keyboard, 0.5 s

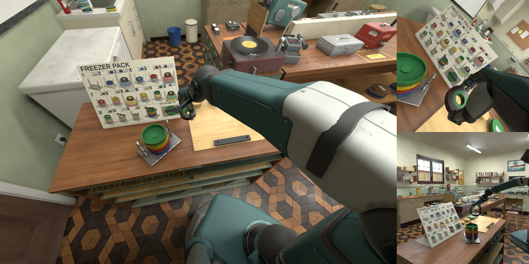R -45 423 390, 0 100 1, -48 0 88, 61, tips 15 9 124, 21 85 126, 4 85 126. Base. Head 30 56. Camera 1421, 0 83 56, 100 0 0

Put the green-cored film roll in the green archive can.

> a99 r9 s45 q12 x15
